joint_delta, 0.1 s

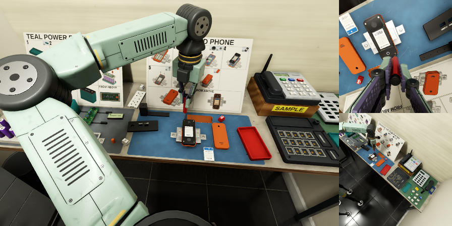R joints -55 111 78 106 66 95 -30, 678 -23 944, 0 0 -100, 42 91 0, 13. Torso joints 587. Base. Head 4 45. Camera 236 5 1319, 70 5 -71, 6 -100 0

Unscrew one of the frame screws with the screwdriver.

R500500503505502496192487 B500500500 E499500
